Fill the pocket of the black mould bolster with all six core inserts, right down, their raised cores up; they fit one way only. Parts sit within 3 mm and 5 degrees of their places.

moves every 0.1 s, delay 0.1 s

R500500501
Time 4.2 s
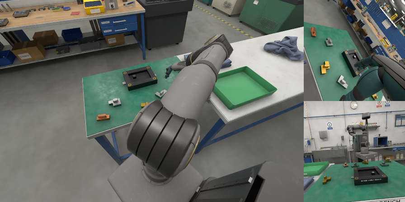C553 R524597351500600500429500571080t513490603i518589604m503590605e504546269

B501497495
B502488483
B504477467
B506465451
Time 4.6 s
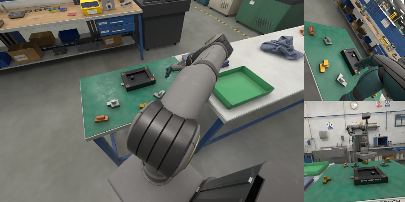C552 R525596351500600500429500571080t513490603i518589604m503590605e504546269

B507457438
B508451429
R500500501 B508448425
B508449427
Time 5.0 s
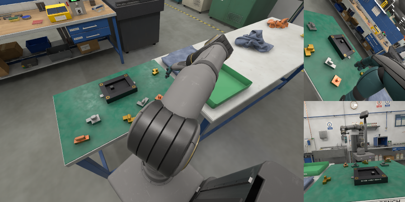C553 R525597351500600500429500571080t513490603i518589604m503590605e502546266

B507453433
B506461443
B505471457
B503483475
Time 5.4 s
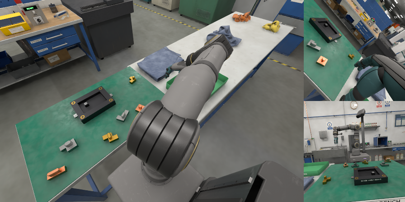C553 R524597351500600500429500571080t513490603i518589604m503590605e503546268

hold
hold
hold
hold
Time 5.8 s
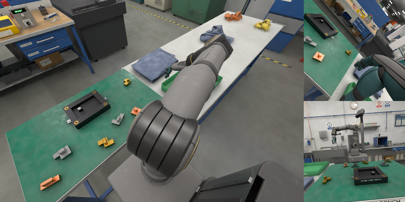C552 R524597351500600500429500571080t513490603i518589604m503590605e504546269

hold
R500502501
R499508501e500508500
R499517501e500517500
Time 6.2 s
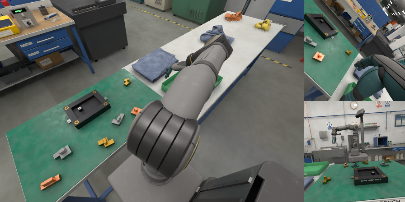C553 R524597351500600500429500571080t513490603i518589604m503590605e504546269

R499526501e500525500
R500530501e500527500
R500530501e500527500
R500525501e500527500
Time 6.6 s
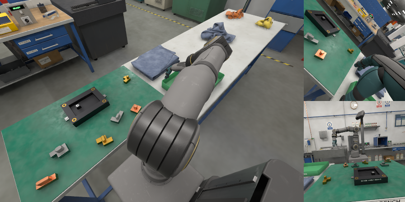C553 R524598351500600500429500571080t513490603i518589604m503590605e504546269

R499517501e500522500
hold
hold
hold
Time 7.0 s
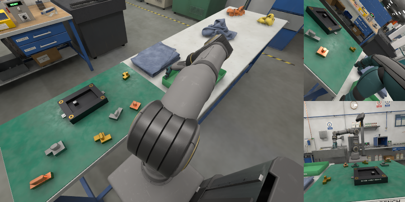C553 R524596351500600500429500571080t513490603i518589604m503590605e504546269

hold
hold
hold
hold
Ri501500500m501500500
Ri502500500
Rm502500500
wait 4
R495504501500499500500t500502501i500495501m500497500
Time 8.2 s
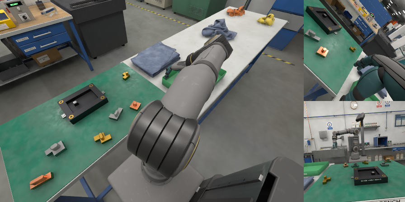C553 R524597351500600500429500571080t513490603i520589604m506590605e504546269

R487508501500497500500t500508501i500489501m500492500
R470517502500494500500t500512501i500486501m500488500
R454524503500491500500t500511501i500488500m500488500
R442530502500488500500t500509500i500489500m500488500
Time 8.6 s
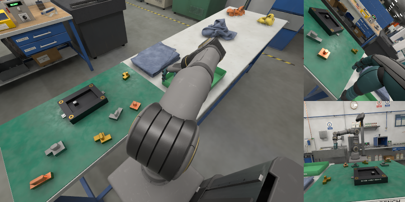C553 R516601351500600500425500567064t513500605i520574606m505578605e503546267

R436532500500487500500t500505499i500489500m500488500
R433531496500486500500t500503498i500489500m500488500
R433531493500486500500t500507500i500495500m500488500
R433531490500486500500t500511500i500494500m500495500
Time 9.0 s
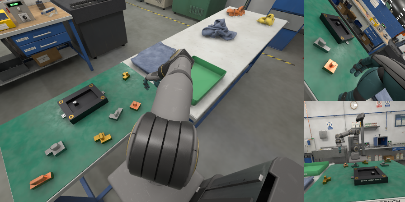C553 R497611351500600500417500556046t513506605i520563606m505565605e503546265

R434531488500486501500t500511500m500495500
R434532485500487501500t500503500i500498500m500499500
R435532482500487501500t500508499i500494499m500493499e500498510
R437532480500488501500t500502500i501500500m500499500
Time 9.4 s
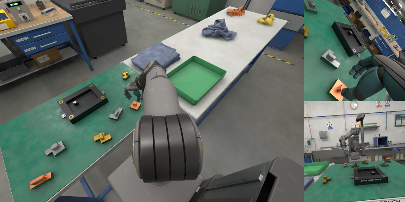C553 R474622346500600500409500541031t513515605i520559606m505560605e504546265

R442530480500488501500t500505499i500498499m500498499
R456524484500491501500t500501500i500502500m500502500
R471517490500494500500
R486509495
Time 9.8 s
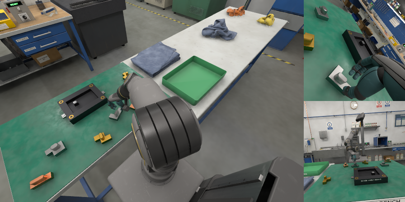C553 R456632339500600500404500529025t513520604i520558605m505558605e504545271

hold
hold
hold
hold
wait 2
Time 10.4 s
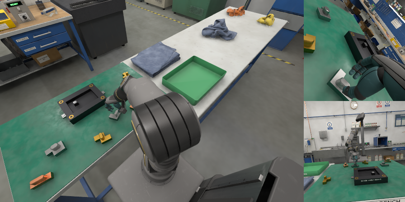C553 R453633338500600500404500528026t513519604i520558605m505559605e504545273

R500500502
hold
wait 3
R499508501500500501500
R499515501
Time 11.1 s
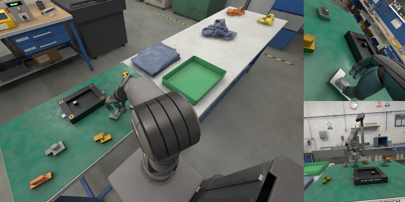C553 R453633339500600500404500528026t513519604i520558605m505559605e504545273

R499521501
R500519501t500503500i500498500m500498500
R500513501t500505500i500496500m500496500
Ri500495500m500496500
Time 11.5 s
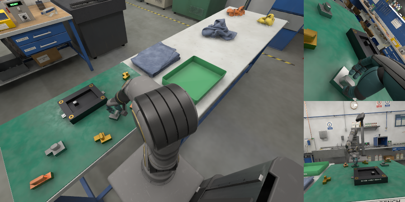C553 R453640339500600500404500528024t513521604i520557605m505558605e504545279

Rt500504500i500495500m500496500
Rt500504500i500495500m500496500
Rt500504500i500495500m500496500
Rt500504500i500495500m500495500
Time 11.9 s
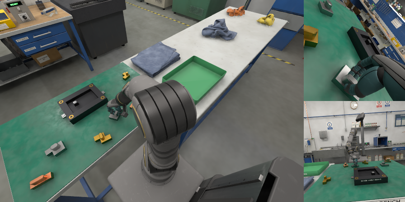C553 R453641339500600500404500528014t513526604i520551605m505553605e504545279

Rt500499500i500495500m500495500
Ri500500499m500495500
Rt500506498i499497499m500499499
Rt501516495i499494497m500496497
Rt502524491i498490496m499493495
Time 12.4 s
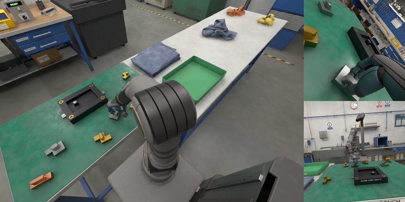C553 R453641339500600500404500528009t513527604i520548605m506549605e504545279

Rt502523491i498489496m499491496
R500498501m499491496
R500496501
R500490501
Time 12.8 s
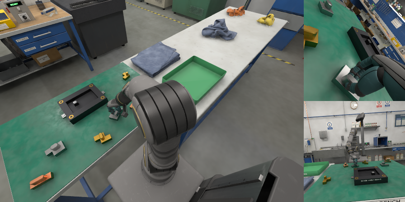C553 R453640339500600500404500528008t513528604i520548605m505549605e504545279

R499483501
R494473504500503500500
R487466510500508500500
R471467521500518500500
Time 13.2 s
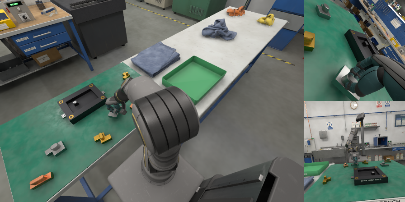C553 R452633340500600500405500531007t513528604i520548605m505549605e504545274

R458473530500527500500
R455483530501529501500
R461491526501526501500
R469496520501522501500
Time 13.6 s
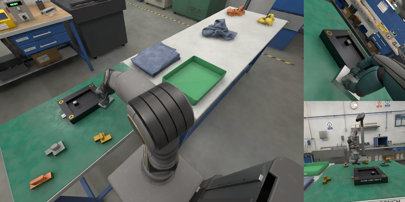C553 R440626348500600500417500555007t512529604i520548605m505549605e503545277

R472498519501520501500
R472498518501520501500
R472498518501521501500
R472498517501523501500
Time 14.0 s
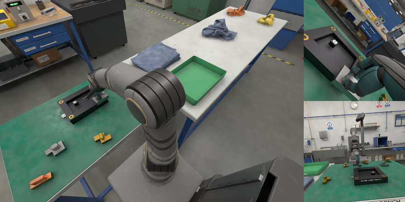C553 R429626355500600500435500576007t512529604i520548605m505549605e500546289

R472498518502525501500
R469499521502531501500
R466499523502536500500
R466499523502541500500t504521492i497488495m499490495
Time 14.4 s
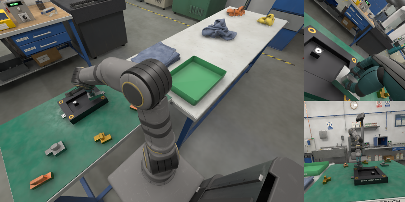C553 R418626362500600501464499593007t512529604i520548605m505549605e493550302

R469499519502542500500
R474499515502543500500
R479500512502543499500
R485500508501543499500
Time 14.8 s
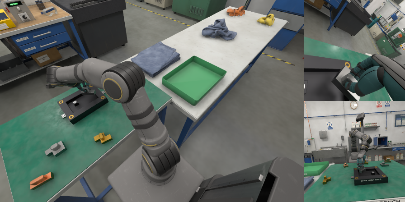C553 R409626367501600503508497600007t513529604i519549605m504549605e482557309

R489500505501542499500
R494502501501540499500
R498504499501536499500
R501506498501527499500
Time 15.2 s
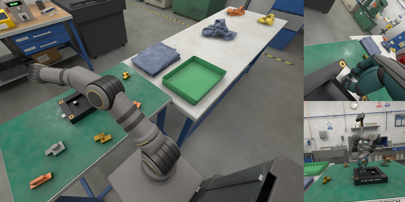C553 R406627369504600502559496581007t513529604i519549605m504548605e462575313

R502505498501518499500
Rt502521492
R501500499
hold
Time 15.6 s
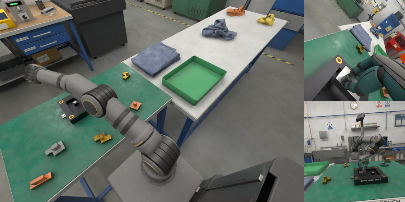C553 R406629368505600502571495570007t513528604i519549605m504548605e458582313

hold
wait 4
R502498500t501521491
hold
hold
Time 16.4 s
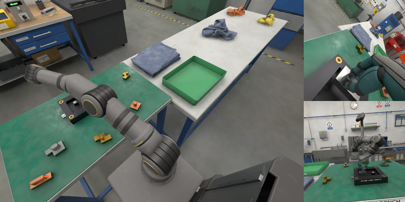C553 R406629368505600503571495571007t513528604i519549605m504548605e458582313

hold
hold
R501500500501499502500
R502502500502498503500e508489503
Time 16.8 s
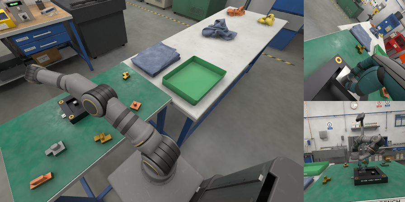C553 R406629368505600503570495571007t512529604i519549605m504549605e459581313

R502504499
R502504499
R501505500501500500500
R500505501
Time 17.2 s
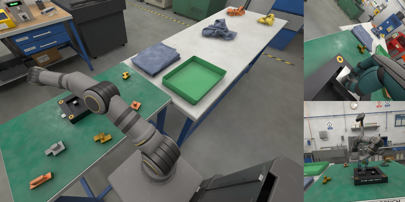C553 R406631368503600505569495572007t512529604i519549605m504549605e461578314

R500505502
R500505502
R501505503
R501505503
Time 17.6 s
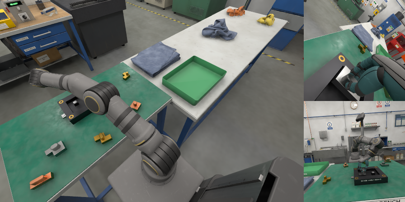C553 R406633369503600505570494572007t512529604i519549605m504549605e460580314

R500504503
R500503502
R500502501
R501503501t501515495i499492497m500493496
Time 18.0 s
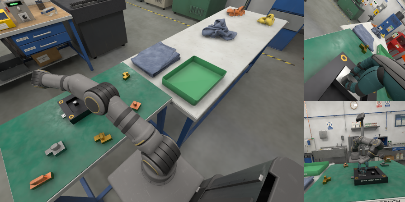C553 R406635369503600505570494572007t512529604i519549605m504549605e460581314

Rt500504499i500498499m500498499
Rt500499500i500501500m500501500
Rt500499500i500501500m500501500
Rt500499500i500502500m500502500
Rt500498500i500503500m500503500
Rt501495500i500506500m500506500
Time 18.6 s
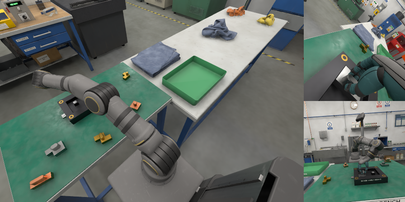C553 R406635369503600505570494572012t512526605i519550606m504550605e460581314

hold
Rt501498500m501503500
Ri501501500
Rm501501500
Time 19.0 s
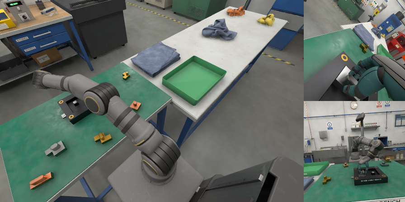C553 R406636369503600505570494572021t513522605i520556606m505556605e460581314

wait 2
R501491500
R501482500
R501475500
R501475500t500498500i500503500m500502500
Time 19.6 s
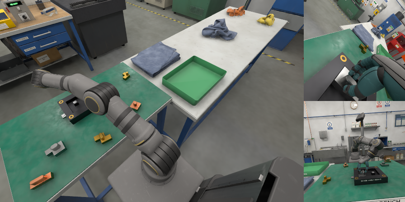C553 R406632369503600505570494572022t513522605i520556606m505557605e460580314

R506483499t500494500i500506500m500506500
R515491498i500506500
R534497494499499501500
R553499489498498501500e549448495
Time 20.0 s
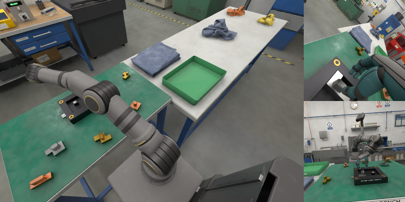C553 R409627369503600505569494572032t513517605i520562606m505562605e464573313

R569499485498497501500e560443486
R576499483498497501500
R578499483498497500500
R579499483498498500500
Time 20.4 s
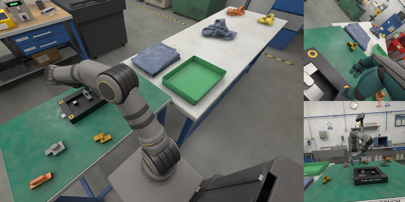C553 R431627364501600504567497574033t513516605i520562606m505562605e485554306

R579500483497498500500
R579501483497498500500
R576505484497498500500
R570511485498498500500
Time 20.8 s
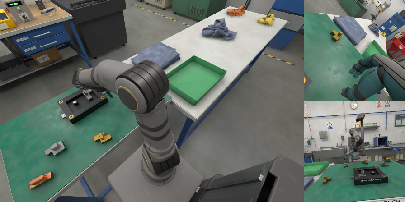C553 R458627358500600501565499576034t513516605i520562606m505562605e499546288

R553516489499498500500
R534517492
R516512497499499500500
hold
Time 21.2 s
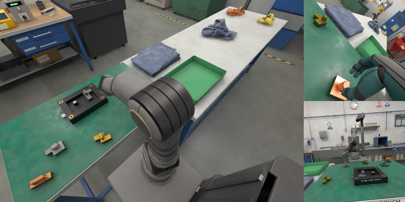C553 R476632354499600500563500578034t513516605i520562606m505562605e503545279

R502501501
hold
hold
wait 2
R499500501
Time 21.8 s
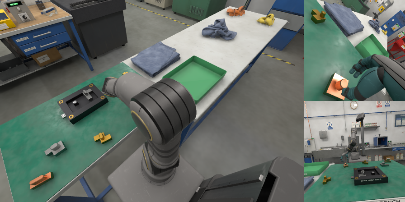C553 R477633354499600500563501578034t513516605i520562606m505562605e504545279

hold
hold
R499500500
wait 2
R500500501
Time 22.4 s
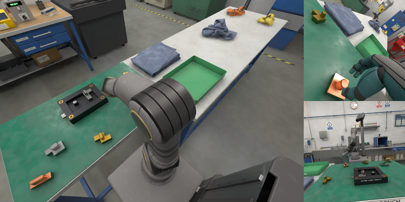C553 R476633354499600500563501578034t513516605i520562606m505562605e504545280

R500505501
R500514501
R500521501500500499500
R500522501
R500517501t500507500i500494500m500495500
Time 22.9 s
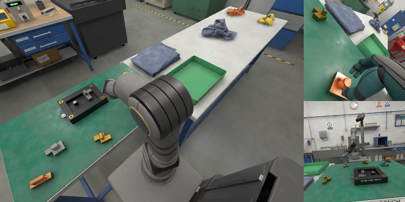C553 R476636354500600500563500578034t513516605i520562606m505562605e503545282

hold
Ri500494500m500495500
Rt500505500i500494500m500495500
Rt500504500i500494500m500495500
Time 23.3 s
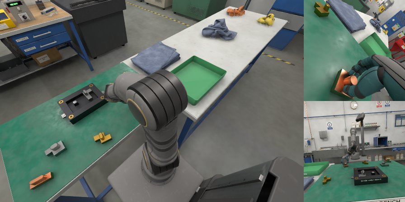C553 R476641354500600500563500578022t513522605i520556606m505557605e501545285

Rt500499500i500494500m500495500
Ri500494500m500495500
Ri500499499m500495500
Rm500495500
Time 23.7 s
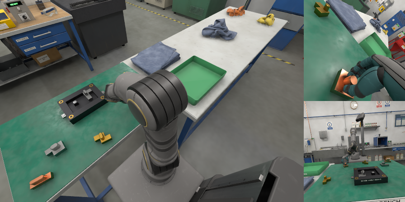C553 R476641354500600500563500578017t513522605i521551606m505552605e501545285

Rt501510498i499494498m500497498
Rt501516496i498491498m500495497
Rt501517495i498490497m499494496
R500499500
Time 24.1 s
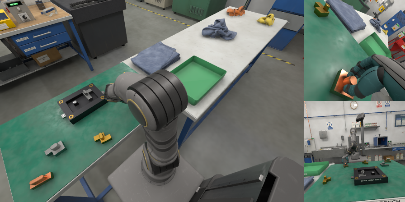C553 R476641354500600500563500578013t513524604i520549605m505550605e501545285

R500498500
R500492500
R500483501
R496470502500498500500t502518494i498490496m500493497
R490459502500496500500t502520494i498488496m500492497
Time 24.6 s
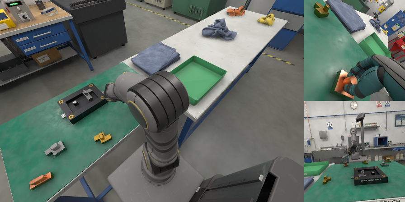C553 R476639354500600500563500578013t512524604i520549605m505550605e502545284

R473454504500489500500t503522492m500491496
R452458506500479500500
R433469508500470500500i497487495
R421483510500465500500
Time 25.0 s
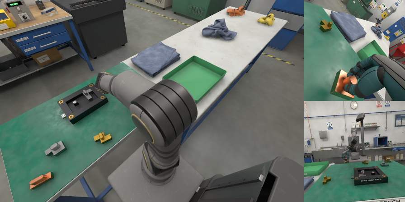C553 R469625355500600500554500584012t512525604i521549606m505550605e504545279

R416493510500463501500
R414499511499462501500
R414500511500461501500
R414500511500461501500
